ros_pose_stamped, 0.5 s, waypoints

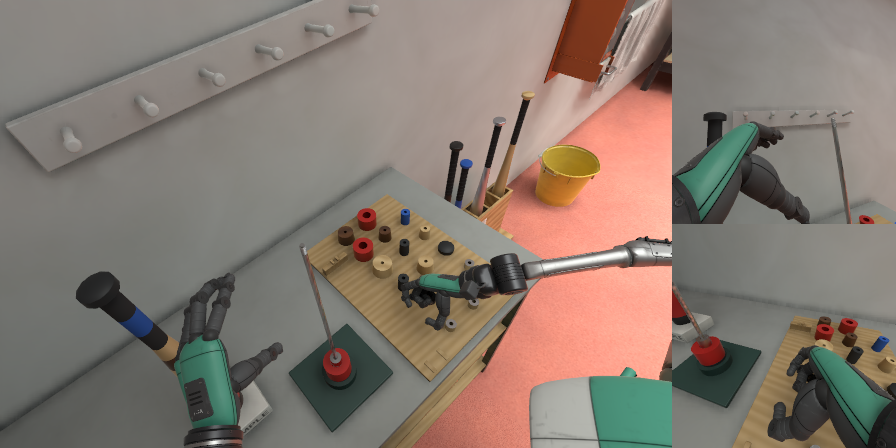R 493 -133 91, -1 56 -83, 100 1 0, 26, tips 16 19 106, 16 75 107, 7 44 74, -10 40 66, -22 39 59. L 541 161 413, 55 -71 -44, -66 -5 -75, 96, tips 15 12 123, 21 -106 124, 4 -106 125, -13 -107 122, -28 -104 102. Base. Camera 265 175 839, 57 -35 -75, -63 -77 -11
right_pose: {position: {x: 0.4930, y: -0.1334, z: 0.0913}, orientation: {x: -0.673, y: -0.680, z: -0.203, w: 0.208}}
right_gripper: {position: 0.0257}
right_thumb: {thumb_x: 0.0164, thumb_y: 0.0188, thumb_z: 0.1063}
right_index: {index_x: 0.0163, index_y: 0.0751, index_z: 0.1073}
right_middle: {middle_x: 0.0065, middle_y: 0.0438, middle_z: 0.0739}
right_ring: {ring_x: -0.0097, ring_y: 0.0404, ring_z: 0.0661}
right_little: {little_x: -0.0216, little_y: 0.0389, little_z: 0.0594}
left_pose: {position: {x: 0.5410, y: 0.1613, z: 0.4127}, orientation: {x: -0.493, y: 0.690, z: -0.530, w: 0.017}}
left_gripper: {position: 0.0960}
left_thumb: {thumb_x: 0.0150, thumb_y: 0.0120, thumb_z: 0.1231}
left_index: {index_x: 0.0211, index_y: -0.1057, index_z: 0.1242}
left_middle: {middle_x: 0.0040, middle_y: -0.1062, middle_z: 0.1253}
left_ring: {ring_x: -0.0126, ring_y: -0.1069, ring_z: 0.1215}
left_little: {little_x: -0.0282, little_y: -0.1044, little_z: 0.1022}
base: {forward: 0.0000, left: 0.0000, turn_left: 0.000}

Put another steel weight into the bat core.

right_pose: {position: {x: 0.4407, y: -0.2858, z: 0.0655}, orientation: {x: -0.673, y: -0.681, z: -0.200, w: 0.208}}
right_gripper: {position: 0.0254}
right_thumb: {thumb_x: 0.0169, thumb_y: 0.0186, thumb_z: 0.1069}
right_index: {index_x: 0.0163, index_y: 0.0758, index_z: 0.1075}
right_middle: {middle_x: 0.0065, middle_y: 0.0436, middle_z: 0.0735}
right_ring: {ring_x: -0.0097, ring_y: 0.0405, ring_z: 0.0664}
right_little: {little_x: -0.0214, little_y: 0.0389, little_z: 0.0594}
left_pose: {position: {x: 0.5413, y: 0.1614, z: 0.4123}, orientation: {x: -0.493, y: 0.690, z: -0.530, w: 0.017}}
left_index: {index_x: 0.0211, index_y: -0.1056, index_z: 0.1242}
base: {forward: -0.0001, left: 0.0000, turn_left: 0.000}
